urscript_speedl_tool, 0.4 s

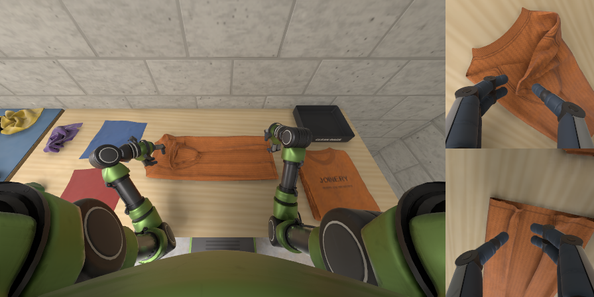R 232 623 417, 0 98 21, 31 20 -93, 36, tips 0 -27 146, 12 26 147, -12 25 147. L -307 619 342, 10 95 30, 75 -27 61, 39, tips 0 29 146, 12 -27 147, -12 -27 147. Base. Head 0 58. Camera 721, 0 85 53, 100 0 0

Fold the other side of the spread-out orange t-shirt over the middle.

speedl(in_tool([0.000, 0.000, 0.000, 0.00, 0.00, 0.00]), a=5) # right
rq_move(183) # right
set_thumb([0.000, 0.000, 0.000]) # right
set_index([0.000, 0.000, 0.000]) # right
set_middle([0.000, 0.000, 0.000]) # right
speedl(in_tool([0.058, 0.039, 0.029, 0.05, -0.05, 0.22]), a=5) # left
rq_move(176) # left
set_thumb([0.000, 0.000, 0.000]) # left
set_index([0.000, 0.000, 0.000]) # left
set_middle([0.000, 0.000, 0.000]) # left
set_base([0.000, 0.000, 0.000])
set_head([0.00, 0.00])
